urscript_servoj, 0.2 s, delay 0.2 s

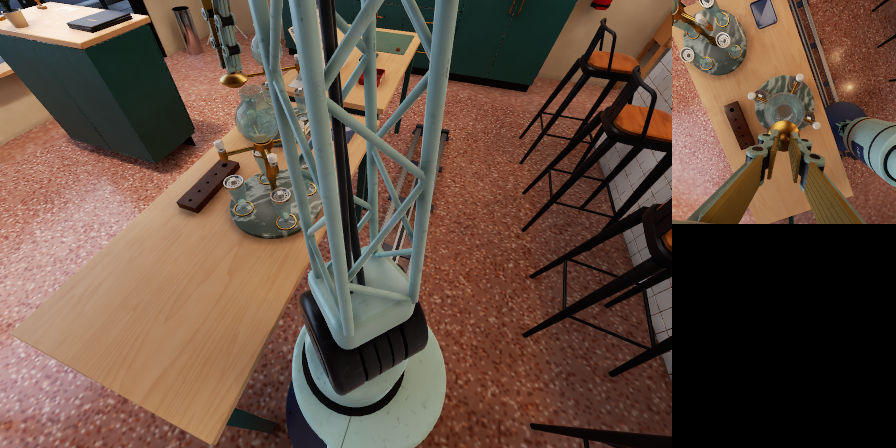R joints 41 8 106 1 67 75, 472 -379 483, 1 2 -100, -89 46 0, 18. Torso joints 54. Base. Camera 9 140 727, 24 -58 -78, -93 -38 0
servoj([0.7225, 0.1388, 1.8454, 0.0250, 1.1625, 1.3137])
rq_move(228)
set_torso([0.054])
set_base([0.000, 0.000, 0.0000])

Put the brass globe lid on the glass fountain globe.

servoj([0.7625, 0.1602, 1.8460, 0.0018, 1.1356, 1.2836])
rq_move(242)
set_base([0.000, 0.000, 0.0001])
